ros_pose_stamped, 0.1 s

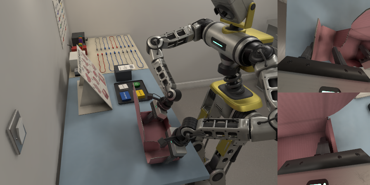R 456 -21 24, 60 -20 -77, -12 -98 16, 0. L 459 240 52, 29 -37 -89, -13 -93 34, 60. Base. Camera 744 890 789, -23 -82 -52, -96 29 -3
right_pose: {position: {x: 0.4556, y: -0.0215, z: 0.0240}, orientation: {x: 0.940, y: -0.032, z: 0.325, w: 0.098}}
right_gripper: {position: 0.0000}
left_pose: {position: {x: 0.4592, y: 0.2404, z: 0.0521}, orientation: {x: 0.970, y: -0.038, z: 0.156, w: 0.182}}
left_gripper: {position: 0.0598}
base: {forward: 0.0000, left: 0.0000, turn_left: 0.000}

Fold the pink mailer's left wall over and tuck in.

right_pose: {position: {x: 0.4554, y: -0.0228, z: 0.0164}, orientation: {x: 0.936, y: -0.035, z: 0.336, w: 0.095}}
right_gripper: {position: 0.0004}
left_pose: {position: {x: 0.4583, y: 0.2255, z: 0.0781}, orientation: {x: 0.970, y: -0.034, z: 0.158, w: 0.182}}
base: {forward: 0.0001, left: -0.0001, turn_left: 0.000}
